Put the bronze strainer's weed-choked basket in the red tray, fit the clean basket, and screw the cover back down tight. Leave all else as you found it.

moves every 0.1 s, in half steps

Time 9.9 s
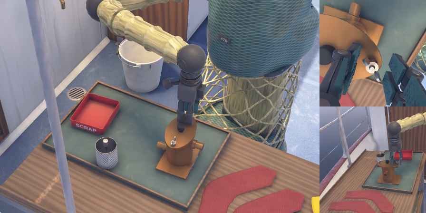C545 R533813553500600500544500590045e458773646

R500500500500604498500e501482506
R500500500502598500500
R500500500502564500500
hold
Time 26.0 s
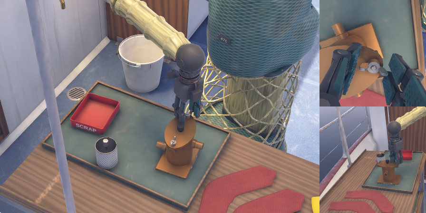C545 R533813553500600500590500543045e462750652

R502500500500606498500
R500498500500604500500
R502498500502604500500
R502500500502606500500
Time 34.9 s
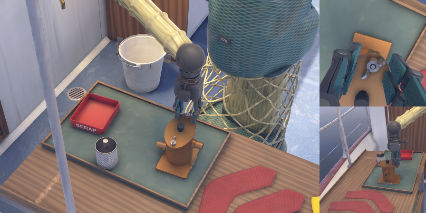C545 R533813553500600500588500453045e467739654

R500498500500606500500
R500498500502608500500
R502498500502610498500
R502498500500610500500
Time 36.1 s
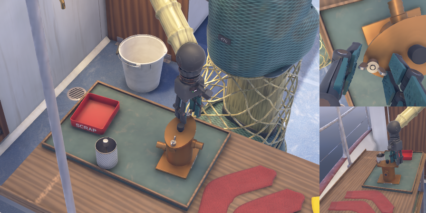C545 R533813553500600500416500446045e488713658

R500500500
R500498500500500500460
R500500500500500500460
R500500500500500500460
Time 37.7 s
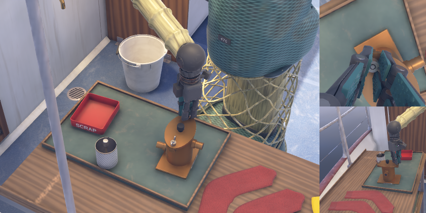C545 R533813553500600500546500411013e472731655

R498500500498392500500
R498500500498394500500
R498500500498394500500
R498500500500394500500
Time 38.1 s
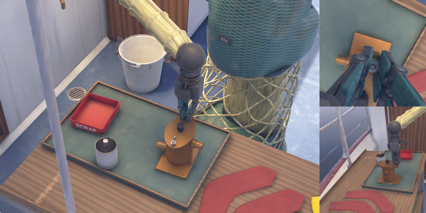C545 R533812553500600500596500472013e466741654

R498500500500394500500
R498500500498396500500
R498500500498394500500e481544492
R498500500498394500500
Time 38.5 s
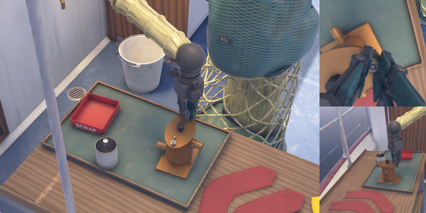C545 R533812553500600500587500550013e462750652

R498498500498396500500
R498498500498394500500
R498496500498392500500
R498492500498398500500
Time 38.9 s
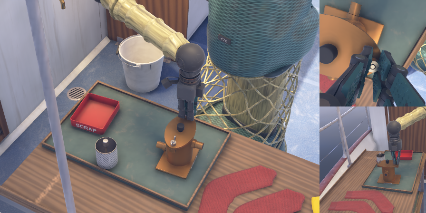C545 R533812553500600500526500597013e460757650

R498494500498430502500
R498498500500472502500
hold
hold
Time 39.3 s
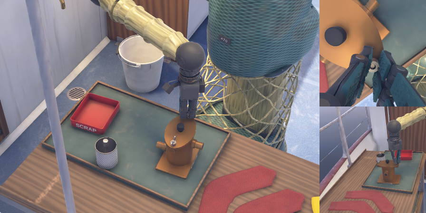C545 R533811553500600500494500600013e459759650

R498484500
R496468504500506500500e502488504
R485460517500528500500e494480519
R471466533500554500500
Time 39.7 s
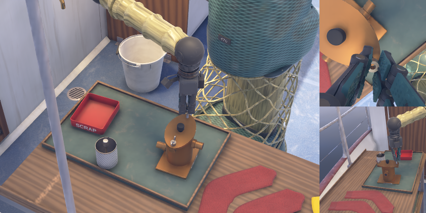C545 R531806555500600500502500600013e459757652

R455494554500578500500
R442530569502596500500
R440558568502602498500
R445576561502604498500e456510566
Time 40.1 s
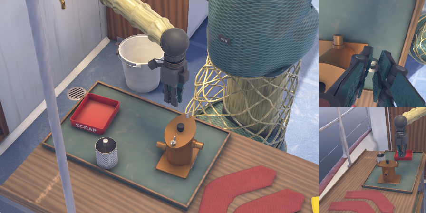C545 R519811568500600499564500577013e450752667

R458592548502604500500e466516549
R469600537502604500500e477516532
R480606524502602500500e485516515
R487602513502594500500e492518501
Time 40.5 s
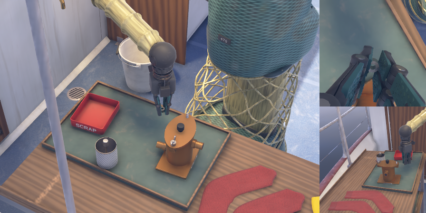C545 R512829576500600500598500518013e444756675

R495584507500560500500e493524495
R500560502500522500500
R500540500
R500526498
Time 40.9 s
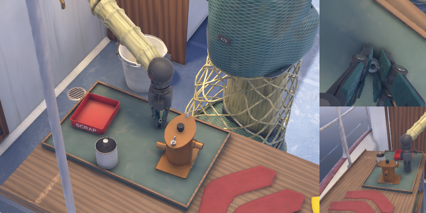C545 R511847577500600500598500482013e443761673

R502512500
hold
hold
R502506500500500500532
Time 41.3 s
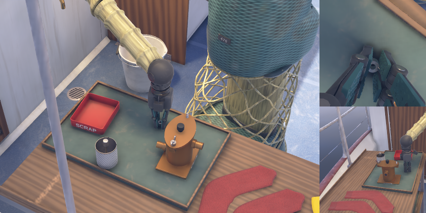C545 R511848577500600500598500482013e443761673

hold
hold
hold
hold
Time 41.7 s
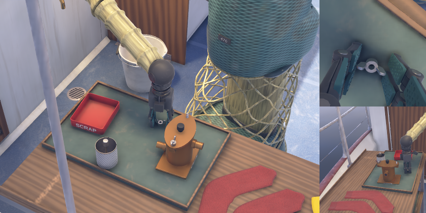C545 R512848577500600500598500482044e443761673

R498504500
hold
hold
R498478500
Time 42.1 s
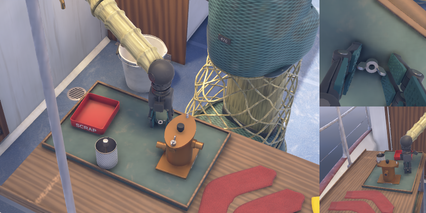C545 R511848577500600500598500482044e443761673

R500448500500504500500
R502412498500530500500
R503388492500556500500e518436517
R504378482500568500500e527430510
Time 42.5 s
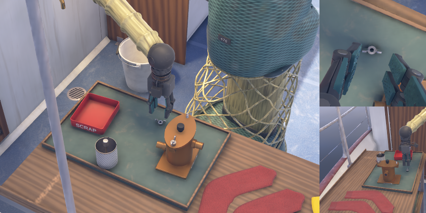C545 R511828576500600500589500455045e445751676

R506382473500572500500e534430499
R508386457502572500500
R511396441502572500500
R515414420500572500500
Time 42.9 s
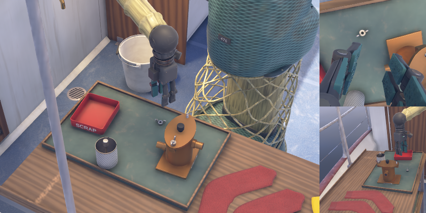C545 R513804565500600500553500415045e455736673

R516432404500572500500
R519458392500572500500
R520482382500572500500
R519508380500572500500
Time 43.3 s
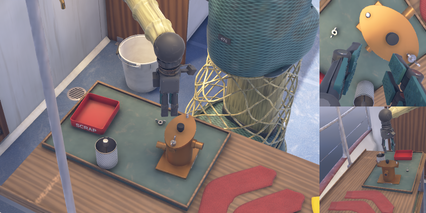C545 R517796542500600501501501400045e472730657

R518528386498570500500
R514542410498560500500
R509546439498546502500
R503530470498524502500
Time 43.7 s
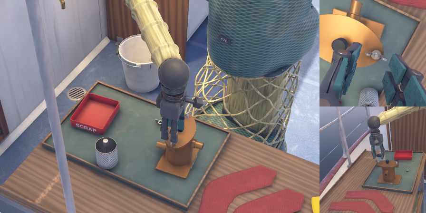C545 R520803525500600501463501407045e486734640

R501512490498508500500
hold
hold
hold
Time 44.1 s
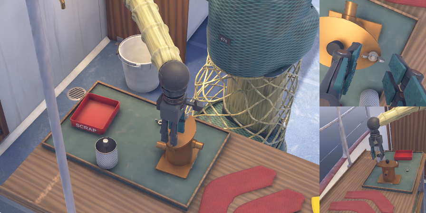C545 R520805524500600500460500408045e486735639

hold
hold
R500502500
hold
hold
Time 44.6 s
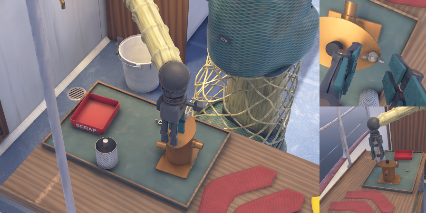C545 R520805524500600500460500408045e486735639

hold
R500528500500498500500
R502552500500496500500
R502544500
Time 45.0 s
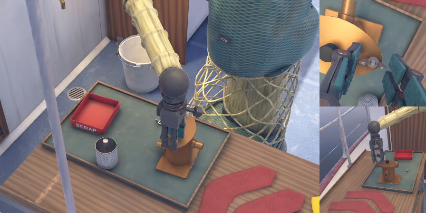C545 R520812524500600500462500408045e485737639

R500516500
R500500502
R500500502500500500460
R500502500500500500460e496506500
